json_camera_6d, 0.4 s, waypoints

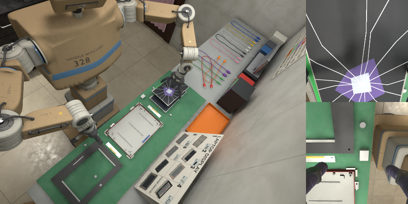R -296 164 905, -11 39 91, -70 -68 21, 90, tips 0 -54 146, 0 53 147. L 116 -83 1185, -29 54 79, 71 67 -20, 126, tips 0 79 143, 0 -79 144. Base. Camera 1012, 21 -48 -85
{"right": {"position": [-0.296, 0.164, 0.905], "rotation": [-0.700, 0.619, -0.355, -0.705, -0.679, 0.206], "gripper": 0.090, "thumb": [0.000, -0.054, 0.146], "index": [0.000, 0.053, 0.147]}, "left": {"position": [0.116, -0.083, 1.185], "rotation": [0.639, -0.504, 0.581, 0.712, 0.674, -0.198], "gripper": 0.126, "thumb": [0.000, 0.079, 0.143], "index": [0.000, -0.079, 0.144]}, "base": [0.000, 0.000, 0.000]}

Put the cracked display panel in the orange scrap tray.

{"right": {"position": [-0.296, 0.163, 0.905], "rotation": [-0.700, 0.619, -0.356, -0.705, -0.678, 0.207], "gripper": 0.091, "thumb": [0.000, -0.054, 0.146], "index": [0.000, 0.053, 0.147]}, "left": {"position": [0.116, -0.084, 1.185], "rotation": [0.639, -0.504, 0.581, 0.712, 0.674, -0.198], "gripper": 0.126, "thumb": [0.000, 0.070, 0.146], "index": [0.000, -0.067, 0.149]}, "base": [-0.035, 0.033, -0.159]}
